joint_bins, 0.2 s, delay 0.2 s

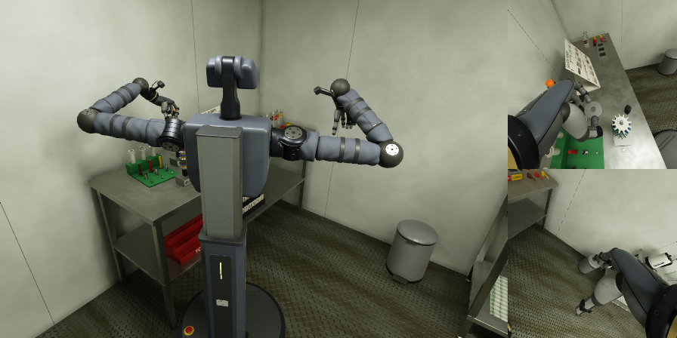R joints 113 99 -69 134 -96 107 -122, 331 -428 1180, 0 0 -100, 87 -50 0, 96, tips 15 -12 123, 21 106 124, 4 106 125, -13 107 122, -28 104 102. L joints 36 97 -19 109 118 -65 8, 438 374 1144, -9 -36 -93, -97 26 -1, 18, tips 17 -24 107, 17 -69 108, 6 -45 62, -10 -43 56, -22 -42 50. Torso joints 703. Base. Camera -949 -209 1613, 88 11 -46, 13 -99 2

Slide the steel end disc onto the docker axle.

128 127 128 129 128 128 129 255 128 128 128 128 128 128 128 128 128 128 128 128 128 128 128 127 126 129 127 127 127 128 8 128 128 128 128 128 128 128 128 128 128 128 128 128 128 128 128 128 128 128
